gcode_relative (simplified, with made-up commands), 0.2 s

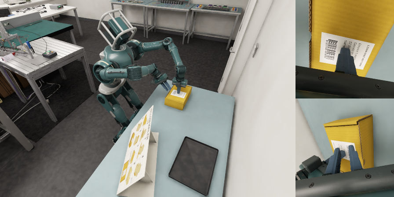R 470 13 135, 68 0 -73, -73 -1 -68, 19. L 544 66 90, 3 -1 -100, 100 0 3, 0. Base. Camera 797 -971 926, -35 67 -66, 89 46 -1

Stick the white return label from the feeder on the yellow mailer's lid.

T1 G91 G1 X4.2 Y-43.5 Z16.2 A-2.8 B7.8 C4.6 S54.0
T2 G91 G1 X-0.2 Y0.0 Z-1.5
